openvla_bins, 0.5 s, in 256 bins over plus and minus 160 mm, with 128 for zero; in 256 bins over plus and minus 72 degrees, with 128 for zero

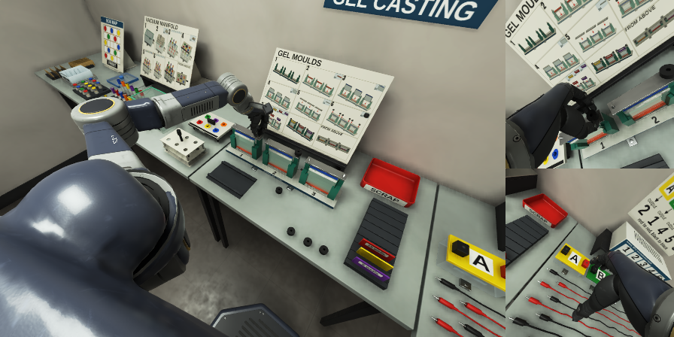R 540 242 337, 0 66 75, 60 -60 53, 96, tips 15 -12 123, 21 106 124, 4 106 125, -13 107 122, -28 104 102. L 24 -140 754, 1 66 75, -59 61 -53, 17, tips 14 -28 124, 23 -60 126, 6 -60 125, -10 -43 56, -22 -42 51. Base. Head 37 49. Camera 617, 0 -66 -75

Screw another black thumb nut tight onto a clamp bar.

128 128 128 128 128 128 255 128 128 128 128 128 128 128 128 128 128 128 128 128 128 128 129 129 129 128 128 128 6 128 128 128 128 128 128 128 128 128 128 128 128 128 128 128 128 128 128 128 128
